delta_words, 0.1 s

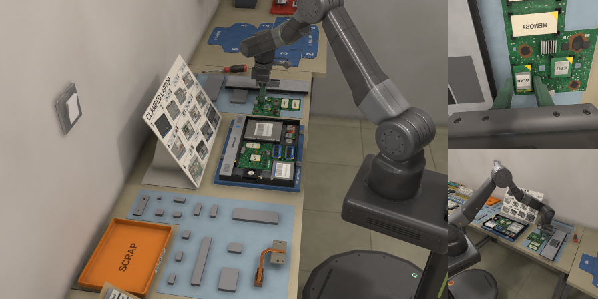R 126 926 1553, 0 100 0, -17 0 -99, 34. Base. Camera 1744, -1 60 80, 100 2 0

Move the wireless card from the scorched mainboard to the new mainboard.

R right 0 close 34 B500500500
